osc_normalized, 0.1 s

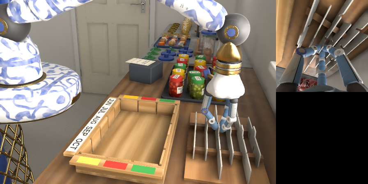R 672 -21 62, 0 -1 -100, 100 3 0, 3, tips 0 -12 147, 7 4 148, -7 4 147. Base. Camera 611 -691 427, -22 89 -39, 97 24 0

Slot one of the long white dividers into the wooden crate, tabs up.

[0.000, 0.000, 0.000, 0.000, 0.000, 0.000, 1.00, 0.000, 0.021, -0.021, -0.034, -0.023, -0.033, 0.034, -0.017, -0.033, 0.000, 0.000, 0.000]
